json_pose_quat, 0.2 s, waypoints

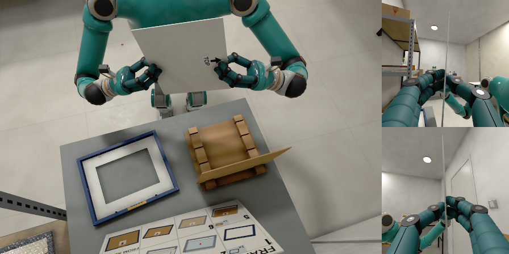R 418 -60 298, 5 82 57, 99 -9 5, 0, tips 0 -7 145, 12 7 146, -12 7 146. L 434 116 317, -6 -93 36, -100 5 -3, 0, tips 0 7 145, 12 -7 146, -12 -6 146. Camera 852 1 858, -42 4 -91, 6 100 2
{"right": {"position": [0.418, -0.060, 0.298], "rotation": [0.588, -0.329, -0.327, -0.663], "gripper": 0.000, "thumb": [0.000, -0.007, 0.145], "index": [0.012, 0.007, 0.146], "middle": [-0.012, 0.007, 0.146]}, "left": {"position": [0.434, 0.116, 0.317], "rotation": [0.594, 0.380, -0.417, 0.573], "gripper": 0.000, "thumb": [0.000, 0.007, 0.145], "index": [0.012, -0.007, 0.146], "middle": [-0.012, -0.006, 0.146]}}

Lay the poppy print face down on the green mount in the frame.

{"right": {"position": [0.418, -0.061, 0.298], "thumb": [0.000, 0.014, 0.133], "index": [0.012, -0.010, 0.137], "middle": [-0.012, -0.009, 0.138]}, "left": {"rotation": [0.595, 0.379, -0.416, 0.574], "thumb": [0.000, -0.003, 0.140], "index": [0.012, 0.002, 0.141], "middle": [-0.012, 0.002, 0.142]}}
